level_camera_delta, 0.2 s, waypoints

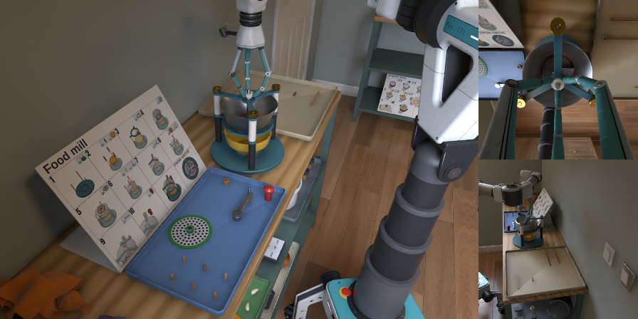R 33 495 979, 0 100 0, 81 0 58, 22, tips 0 -18 198, 15 8 199, -15 8 199. Base. Camera 717, 0 61 79, 100 -1 0

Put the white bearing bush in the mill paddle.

R499507500500500500485t500512496i484491494m516491494 B500500500
